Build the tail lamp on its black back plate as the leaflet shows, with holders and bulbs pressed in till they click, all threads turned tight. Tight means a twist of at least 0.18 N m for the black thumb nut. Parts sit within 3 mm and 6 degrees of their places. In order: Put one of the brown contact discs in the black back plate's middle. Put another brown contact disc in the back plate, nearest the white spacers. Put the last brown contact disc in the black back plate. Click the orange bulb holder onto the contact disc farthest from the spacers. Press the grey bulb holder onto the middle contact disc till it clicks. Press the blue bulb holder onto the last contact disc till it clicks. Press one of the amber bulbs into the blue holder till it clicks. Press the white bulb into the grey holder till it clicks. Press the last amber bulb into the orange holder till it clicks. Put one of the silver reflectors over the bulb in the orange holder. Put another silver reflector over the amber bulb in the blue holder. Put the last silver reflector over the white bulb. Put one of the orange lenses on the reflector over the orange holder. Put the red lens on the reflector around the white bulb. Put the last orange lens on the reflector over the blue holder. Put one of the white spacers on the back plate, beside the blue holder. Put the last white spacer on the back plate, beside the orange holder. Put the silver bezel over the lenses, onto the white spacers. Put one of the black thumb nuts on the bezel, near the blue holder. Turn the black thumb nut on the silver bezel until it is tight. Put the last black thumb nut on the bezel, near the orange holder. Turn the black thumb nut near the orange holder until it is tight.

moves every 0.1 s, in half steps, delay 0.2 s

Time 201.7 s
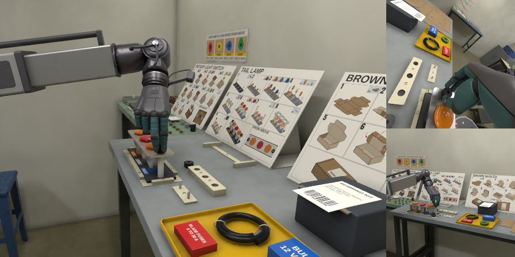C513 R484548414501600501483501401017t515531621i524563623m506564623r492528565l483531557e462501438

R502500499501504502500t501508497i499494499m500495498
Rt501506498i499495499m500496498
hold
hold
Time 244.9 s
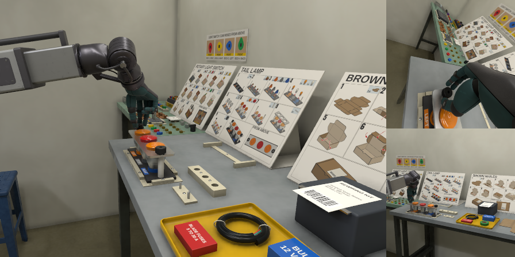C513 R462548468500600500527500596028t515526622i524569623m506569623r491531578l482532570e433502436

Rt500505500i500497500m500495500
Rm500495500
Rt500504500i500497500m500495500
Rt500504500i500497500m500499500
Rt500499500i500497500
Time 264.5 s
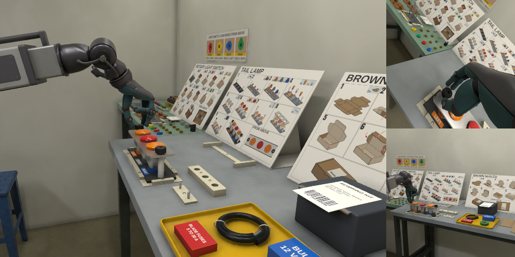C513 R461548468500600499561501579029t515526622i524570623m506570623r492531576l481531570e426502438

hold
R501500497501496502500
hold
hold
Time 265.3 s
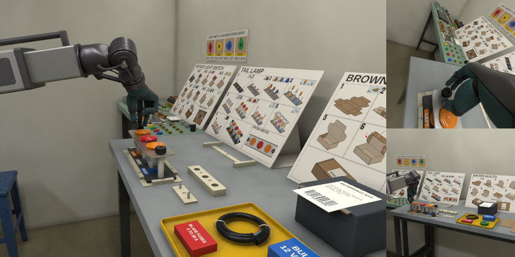C513 R462548468499600500527500596024t515528622i524567623m506567623r492532578l482532571e434502436

Rt500500499i500498500m501500500
Rt500505498i499497499m500498499r500499499l501500499
Rt501511497i499495499m499496498r500499496l501499497
Rt501514496i498493499m499494498l502499496
R502500499500508500500i499493499r500499496l502499496
R500500500500546500500i499492498m500494498r500499496l502500496
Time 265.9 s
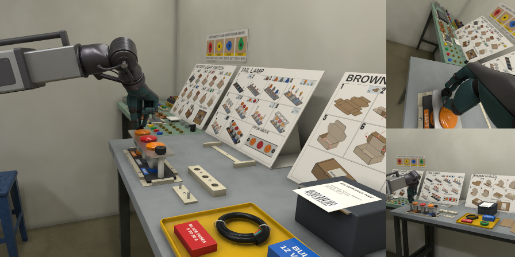C513 R462548468499600500527500596018t515530622i524564623m506564622r492531576l482531569e434502436

R499500498500586500500r500499496l501499496
R499500498500602500500t503513496r500499496l501499496
R499500498500606500500r500499496l501499496
R500500500500608500500r500499496l501500497
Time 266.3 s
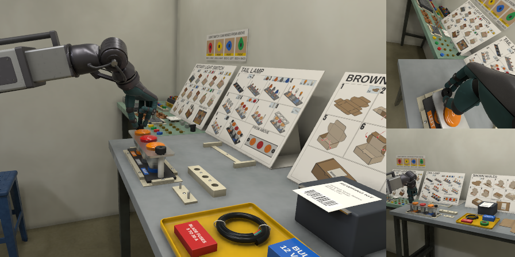C513 R462549468499600500566501576017t513531621i525563623m506564622r492530572l483530563e421502441

R500500500499608498500r500499496
R500500500499608498500t504512496r500499496l500501499
R502500499500608500500
R503500501498608501500i498492498r500500497l500501499
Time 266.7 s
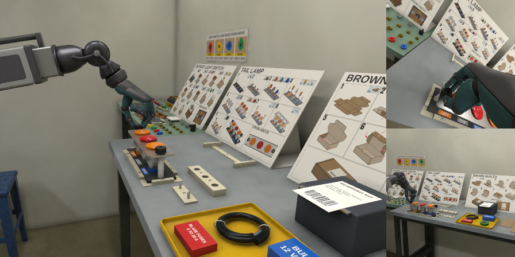C513 R461549468499600501600501504017t514532621i525563623m506564622r492528568l484530559e411502456

R503500501498608501500
R502500499498608501500
R504500498499608503500r499501498l501500499
R504500498499608503500
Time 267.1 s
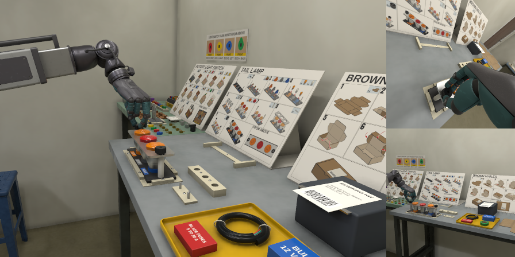C513 R461548468500600501571501430017t514531621i524563623m506564622r492528565l483531557e419502474

R504500498497600504500
R504500498497562504500
R503500496499522503500
R501500497
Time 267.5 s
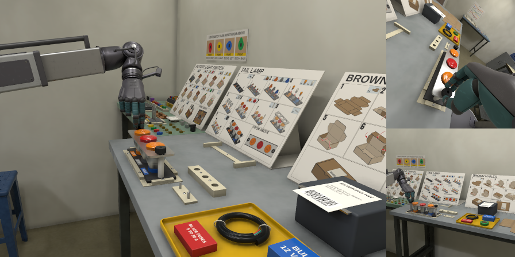C513 R462548468500600500505500400017t515531622i524563623m506563622r492529564l483531556e436501483

hold
Rt503510497i499495499m500496498l500500501
R501498497500494500500t501503499i500498499m500499499l500500501
R501496497500482500500t500499500i500501500m500501500r501500500l501500500
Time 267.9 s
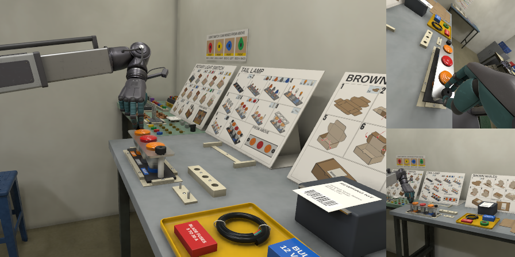C513 R462548468500600500501500400017t515531622i524563623m506563622r492529564l483531556e436501483

R502496499500448500500r501500500l501500500
R500494500500414500500t500500499i500501500m500501500r499500500
R499494498499398498500t500499500i500501500m500501500r499500500
R499496498501394497500t500497500i500503500m500503500
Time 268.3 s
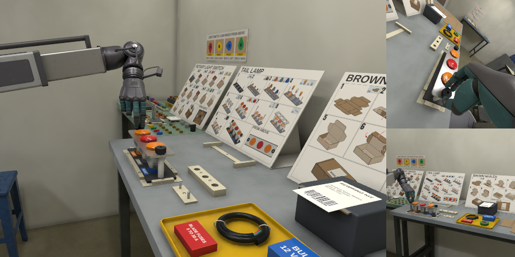C513 R462548468499600500538501407020t515529622i525565623m506565622r492529565l483531556e427501480

R499498498501394497500m500503500r500500502l500500502
R499498498501394497500i499503500m500503500r500501507l500500508
R501498497502396499500t500499500r500501505l500500506
R503500496502396499500i500502500l499501509
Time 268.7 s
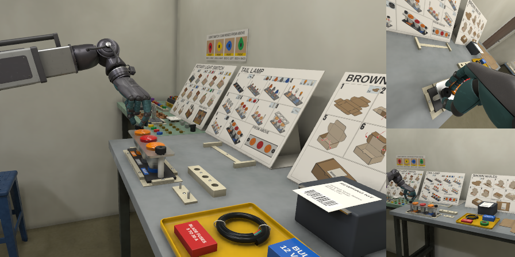C513 R461547468499600499593501463026t515527622i524568623m506568622r492529568l483530559e413501464

R503500496501394497500i500501500m500501500r500501503
R503502496501394497500l500501505
R503504496502396499500r499501503l501501504
R503504496503394501500r499501503
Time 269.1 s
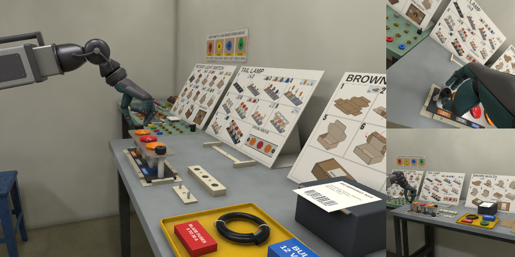C513 R461548468499600498591501541028t515526622i524569623m506569622r492530574l482531567e414502447

R504502498503394501500r499501503
R506502499503402501500r500500502l500501502
R504502498504438503500
R503500496504478503500
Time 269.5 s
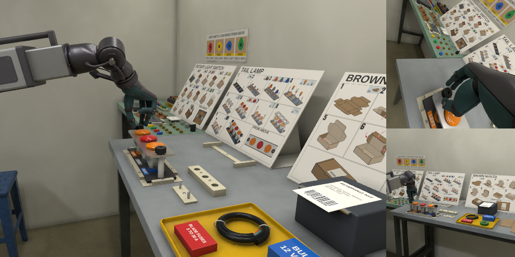C513 R462548468501600499536501593028t515526622i524569623m506569622r491531578l482532570e430502437

R502500499
hold
hold
hold
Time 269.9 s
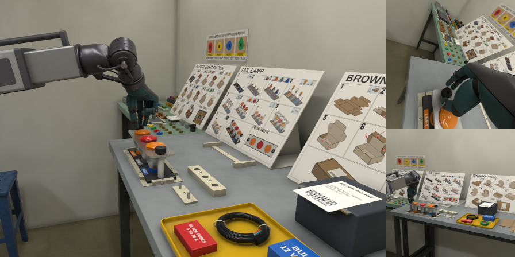C513 R462549468500600500527500596028t515526622i524569623m506569622r491531578l481532571e434502436

Rt500503500i500498500m500498500
Rt500504500i500496500m500497500
Rm500497500
Rt500504500i500496500m500496500
Rt500499500i500496500
Ri500496500m501496501
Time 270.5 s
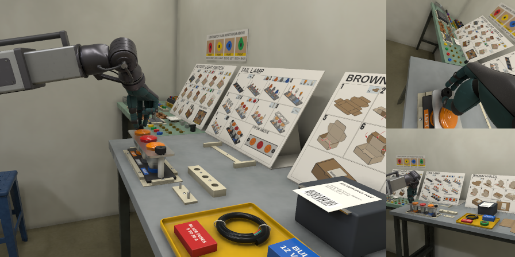C513 R462549468500600500527500596021t515529622i524565623m506566622r491531578l481532571e434502436

Ri500501500m501497501
Ri500501500m500496500
Rt501504499i499497499m500499499l501500500
Rt501509498i499494499m499497498r500499496l501500497
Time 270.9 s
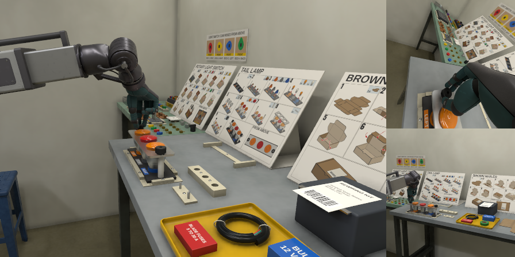C513 R462549468500600500527500596021t515527622i524565623m507563623r491531578l481532571e434502436

Rt501507498i499495499m500498498l502499496
Rt501507498m500497498r500499496
R501500497500524500500t501508498i499495499m500496499r500499496l502500496
R499500498500568500500i499494499r500499496l502500496
